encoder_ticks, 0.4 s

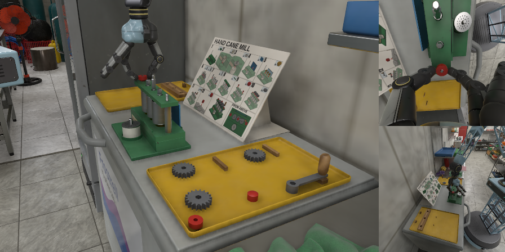R joints 46 31 41 128 -37 34 -130, 549 -93 1041, -1 0 -100, -89 46 1, 26, tips 0 -26 176, 30 125 157, 0 23 178, -30 122 160. Torso joints 630. Base. Camera -67 -924 1286, 65 65 -39, 70 -71 0
2566,2399,2515,3501,1628,2436,572,26,0,-26,176,30,125,157,0,23,178,-30,122,160,630,0,0,2048

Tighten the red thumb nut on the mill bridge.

2464,2364,2391,3502,1743,2399,962,7,0,-8,169,30,113,166,0,-3,167,-30,111,168,630,0,0,2048
